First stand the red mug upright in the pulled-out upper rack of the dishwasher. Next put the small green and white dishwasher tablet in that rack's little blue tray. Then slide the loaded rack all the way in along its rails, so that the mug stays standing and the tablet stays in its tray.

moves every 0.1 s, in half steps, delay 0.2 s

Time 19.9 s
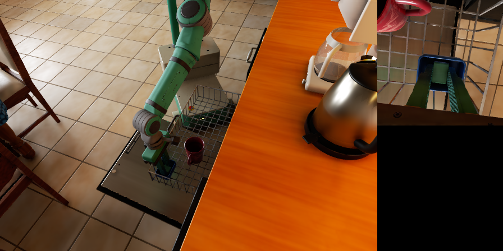C551 R457718371508599493462496408027e493601450

hold
R500496500
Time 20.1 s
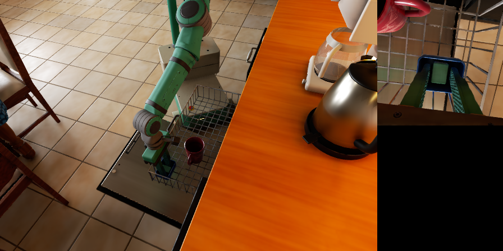C551 R457718370508599493462496408036e492601450

R500482500
R500462500
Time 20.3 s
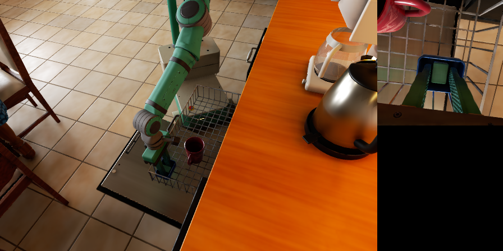C551 R457718370508599493462496408034e492601450

R502438500499498492500
R504418501500498484500
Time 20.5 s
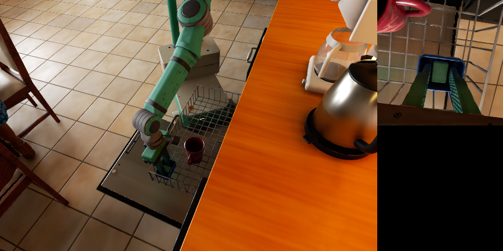C551 R457716370508599492462496408034e494600450

R500408512498498476500e511444480
R496412529495496470500
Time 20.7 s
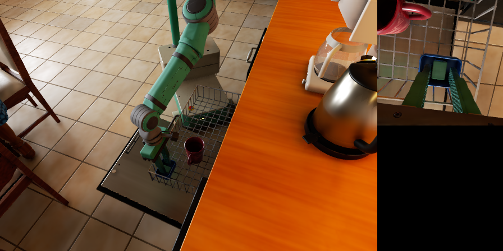C551 R457710370511599492462496408034e499596448

R482444557495494466500
R472478583495494464500
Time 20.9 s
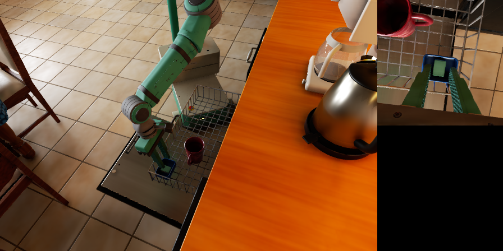C551 R457700371519598491462499407034e500589445

R466498594497496464500
R468506594497496464500
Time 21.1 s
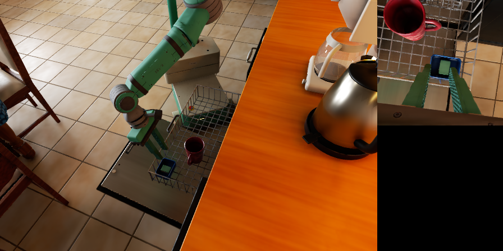C551 R456692377531594489464501407034e499584444

R472512597495494464500
R480516598495494466500
